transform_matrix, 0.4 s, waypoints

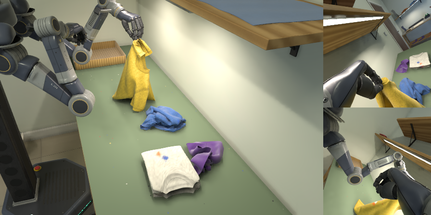R 315 -38 1157, 22 41 -89, 41 78 47, 0, tips 15 60 118, 22 62 125, 4 48 122, -13 55 121, -27 56 109. L 588 -28 1159, 27 -38 -88, -52 71 -47, 0, tips 16 -33 124, 21 -46 124, 6 -46 125, -12 -48 122, -27 -49 109. Base. Camera 353 -1200 1563, 25 79 -56, 96 -29 1
right matrix: -0.885 0.411 0.219 0.315 0.466 0.784 0.410 -0.038 -0.003 0.465 -0.885 1.157; gripper: 0.000; thumb: 0.015 0.060 0.118; index: 0.022 0.062 0.125; middle: 0.004 0.048 0.122; ring: -0.013 0.055 0.121; little: -0.027 0.056 0.109
left matrix: -0.808 -0.521 0.275 0.588 -0.589 0.712 -0.382 -0.028 0.004 -0.471 -0.882 1.159; gripper: 0.000; thumb: 0.016 -0.033 0.124; index: 0.021 -0.046 0.124; middle: 0.006 -0.046 0.125; ring: -0.012 -0.048 0.122; little: -0.027 -0.049 0.109
base: 0.000 0.000 0.000

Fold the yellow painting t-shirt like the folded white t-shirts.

right matrix: -0.862 0.496 0.105 0.350 0.493 0.769 0.407 -0.103 0.121 0.402 -0.907 1.127; gripper: 0.058; thumb: 0.015 0.008 0.125; index: 0.021 0.089 0.126; middle: 0.003 0.087 0.126; ring: -0.012 0.089 0.122; little: -0.029 0.089 0.110
left matrix: -0.808 -0.521 0.275 0.588 -0.589 0.712 -0.382 -0.029 0.003 -0.471 -0.882 1.159; thumb: 0.020 -0.067 0.108; index: 0.019 -0.028 0.115; middle: 0.005 -0.038 0.120; ring: -0.012 -0.047 0.122
